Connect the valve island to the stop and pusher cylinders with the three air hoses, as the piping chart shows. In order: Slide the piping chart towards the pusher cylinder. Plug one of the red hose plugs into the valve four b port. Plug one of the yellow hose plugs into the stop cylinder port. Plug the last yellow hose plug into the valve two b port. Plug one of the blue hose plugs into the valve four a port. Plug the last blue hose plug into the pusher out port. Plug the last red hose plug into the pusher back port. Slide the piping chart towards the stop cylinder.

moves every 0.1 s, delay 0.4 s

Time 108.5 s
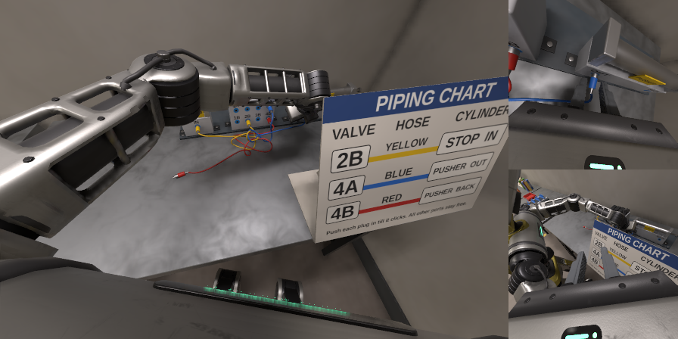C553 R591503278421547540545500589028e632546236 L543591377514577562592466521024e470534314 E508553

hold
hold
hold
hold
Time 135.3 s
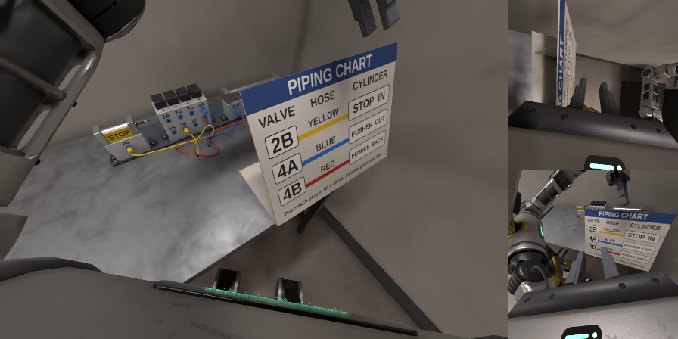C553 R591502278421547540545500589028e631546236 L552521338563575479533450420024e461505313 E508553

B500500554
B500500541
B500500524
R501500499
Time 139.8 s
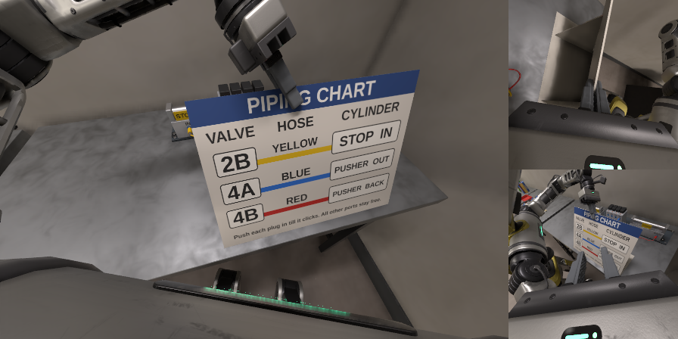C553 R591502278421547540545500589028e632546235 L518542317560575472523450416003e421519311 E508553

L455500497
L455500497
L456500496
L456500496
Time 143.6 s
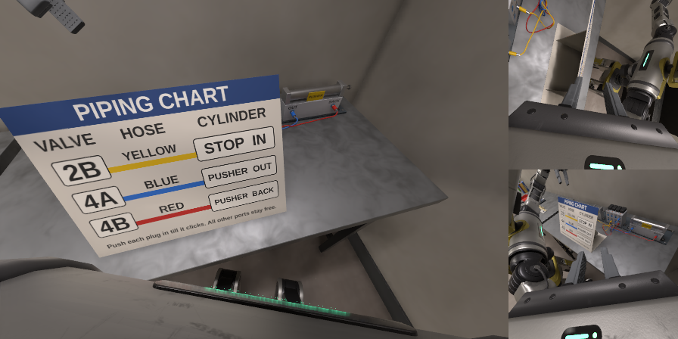C553 R591502278421547540545500589028e632546235 L447514314560575471523450416040e386517281 E508553

hold
hold
hold
hold
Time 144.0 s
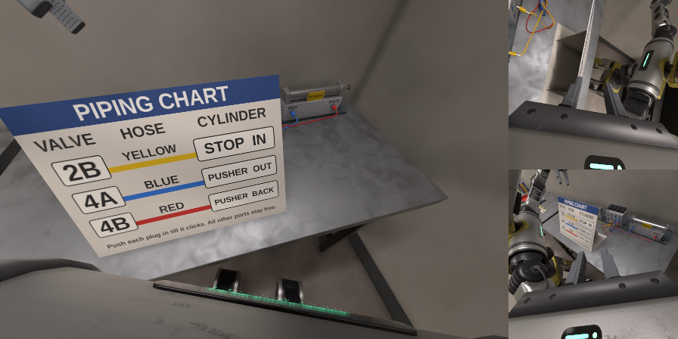C553 R591502278421547540545500589028e632546235 L447514315560575471523450416040e386517281 E508553

hold
hold
hold
hold
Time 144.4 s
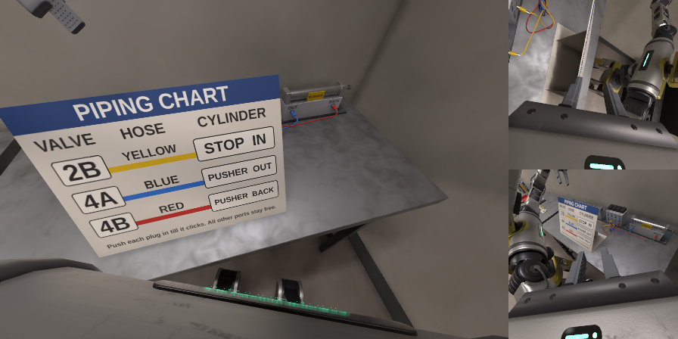C553 R591502278421547540545500589028e632546235 L447514315560575471523450416040e386517281 E508553

done
